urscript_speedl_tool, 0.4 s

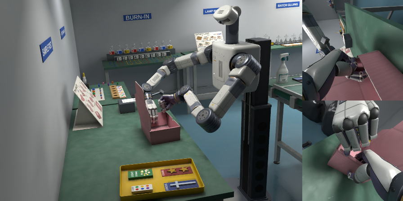R -28 705 1737, 5 97 -24, 22 -24 -94, 22, tips 15 30 123, 21 67 125, 4 68 125, -13 69 121, -28 67 109. L 6 643 1739, -79 57 -21, 24 -2 -97, 0, tips 33 -66 101, 20 -42 63, 5 -40 64, -10 -37 59, -22 -37 54. Base. Camera 1544, -2 31 95, 100 7 0

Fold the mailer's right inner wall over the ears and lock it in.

speedl(in_tool([0.000, 0.000, 0.000, 0.00, 0.00, 0.00]), a=5) # right
rq_move(201) # right
set_thumb([0.000, 0.000, 0.000]) # right
set_index([0.000, 0.000, 0.000]) # right
set_middle([0.000, 0.000, 0.000]) # right
set_ring([0.000, -0.004, 0.000]) # right
set_little([0.000, 0.000, 0.000]) # right
speedl(in_tool([0.006, 0.005, 0.006, 0.06, 0.00, -0.11]), a=5) # left
rq_move(255) # left
set_thumb([0.000, 0.000, 0.000]) # left
set_index([0.000, 0.000, 0.000]) # left
set_middle([0.000, 0.000, 0.000]) # left
set_ring([0.000, 0.000, 0.000]) # left
set_little([0.000, 0.000, 0.000]) # left
set_base([0.000, 0.000, 0.000])
